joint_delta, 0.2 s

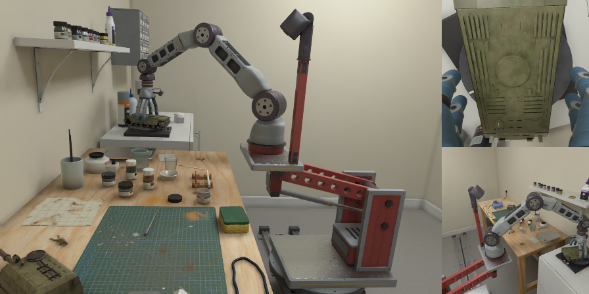R joints 32 43 77 0 60 -100, 873 -349 115, 1 -1 -100, 36 93 -1, 126, tips 18 -74 147, 18 73 146, -18 74 147, -18 -74 147. Torso joints 334. Base. Camera 647 1461 420, -9 -96 -25, -100 8 5

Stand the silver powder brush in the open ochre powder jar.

R492473504500522508499t500504500i500495500m500496500r500504500
